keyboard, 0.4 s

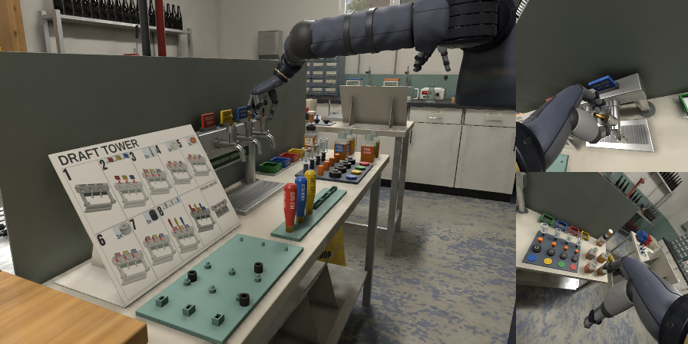R 632 7 1470, 0 100 0, -65 0 76, 96, tips 15 -12 123, 21 106 124, 4 106 125, -13 107 122, -28 104 102. L 17 160 1310, -1 100 0, 100 1 -7, 24, tips 14 -25 124, 24 -64 125, 7 -66 125, -10 -43 56, -22 -42 51. Base. Camera 1233, 0 26 97, 100 0 0

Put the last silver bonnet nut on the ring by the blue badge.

L> d2 w1 e43 x15
